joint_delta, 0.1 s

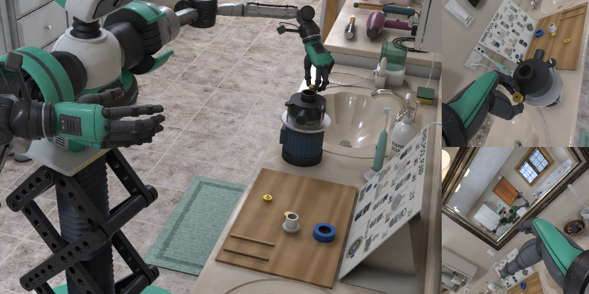R joints 20 51 40 117 -80 67 -112, 425 -334 585, 31 95 -4, 95 -31 6, 96, tips 15 -12 123, 21 106 124, 4 106 125, -13 107 122, -28 104 102. L joints 108 94 -106 63 124 -72 -68, 387 641 225, -2 1 -100, -85 52 2, 27, tips 16 -28 124, 24 -69 125, 6 -70 125, -10 -42 57, -22 -41 51. Torso joints 285. Base. Camera 1016 -1106 1077, -41 75 -51, 87 50 4

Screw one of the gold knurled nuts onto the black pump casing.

R503503499498501500502500 L518600519687304644876505t500503500i500499500m500500500r500502506l501502507 T498 B500500500
